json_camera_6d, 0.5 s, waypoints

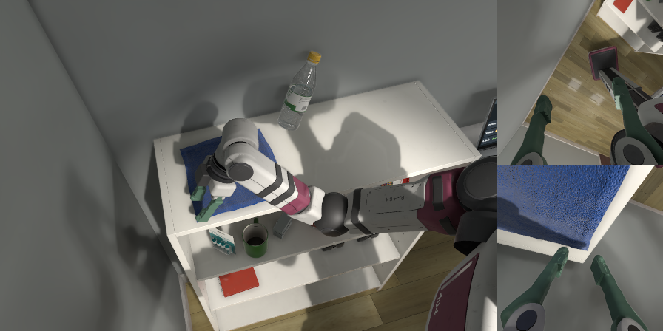R -106 89 819, -43 65 62, 30 75 -58, 40. L -5 354 344, 4 60 80, 43 -74 53, 100. Camera 1802, -4 -60 -80
{"right": {"position": [-0.106, 0.089, 0.819], "rotation": [0.852, 0.066, 0.520, 0.299, 0.754, -0.584], "gripper": 0.040}, "left": {"position": [-0.005, 0.354, 0.344], "rotation": [-0.904, -0.318, 0.286, 0.425, -0.737, 0.526], "gripper": 0.100}}

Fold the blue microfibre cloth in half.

{"right": {"position": [-0.100, 0.103, 0.840], "rotation": [0.851, 0.064, 0.521, 0.299, 0.757, -0.581], "gripper": 0.040}, "left": {"position": [-0.005, 0.354, 0.344], "rotation": [-0.904, -0.318, 0.286, 0.425, -0.737, 0.526], "gripper": 0.100}}
